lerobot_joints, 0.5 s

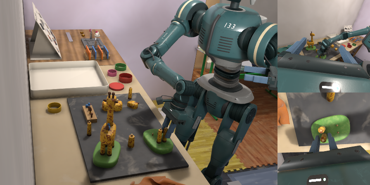R joints 60 -5 -84 76 -137 92 91, 448 93 81, 27 -7 -96, -21 -98 1, 27. L joints -16 33 57 134 -56 79 -44, 299 296 403, 56 -83 -7, -83 -54 -13, 110. Torso joints 462. Base. Camera 1291 849 845, -59 -66 -46, -78 63 9
{"right_j1.pos": 60.1, "right_j2.pos": -4.6, "right_j3.pos": -83.6, "right_j4.pos": 76.5, "right_j5.pos": -137.3, "right_j6.pos": 91.7, "right_j7.pos": 90.8, "right_grip.pos": 24, "left_j1.pos": -16.4, "left_j2.pos": 33.3, "left_j3.pos": 57.5, "left_j4.pos": 134.0, "left_j5.pos": -55.8, "left_j6.pos": 78.9, "left_j7.pos": -44.4, "left_grip.pos": 100, "t1.pos": 462.2, "forward.pos": 0.0, "left.pos": 0.0, "turn_left.pos": 0.0}

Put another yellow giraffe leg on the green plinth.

{"right_j1.pos": 64.2, "right_j2.pos": -3.8, "right_j3.pos": -80.1, "right_j4.pos": 81.1, "right_j5.pos": -133.8, "right_j6.pos": 97.6, "right_j7.pos": 91.1, "right_grip.pos": 24, "left_j1.pos": -16.4, "left_j2.pos": 33.3, "left_j3.pos": 57.5, "left_j4.pos": 134.0, "left_j5.pos": -55.8, "left_j6.pos": 78.9, "left_j7.pos": -44.4, "left_grip.pos": 100, "t1.pos": 462.3, "forward.pos": -0.1, "left.pos": -0.1, "turn_left.pos": 0.0}
